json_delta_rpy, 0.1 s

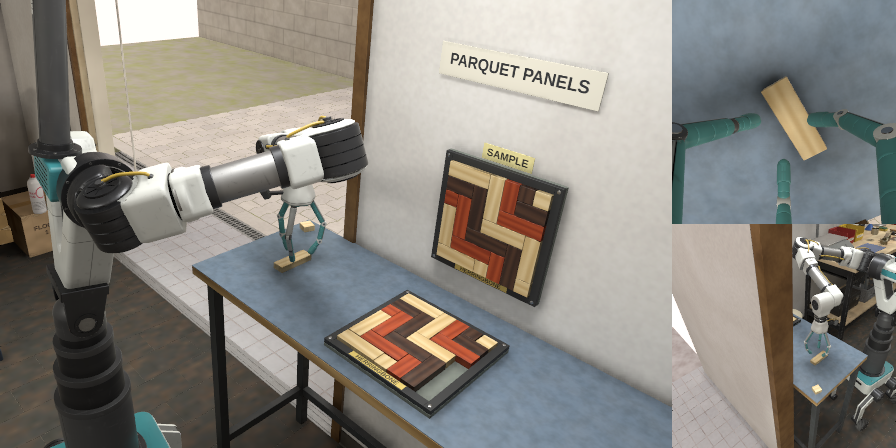R 536 -21 46, 0 0 -100, 77 63 0, 57, tips 0 -35 199, 31 17 200, -30 17 199. Base. Camera -162 -1114 797, 53 71 -46, 81 -58 5

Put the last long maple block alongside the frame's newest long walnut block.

{}
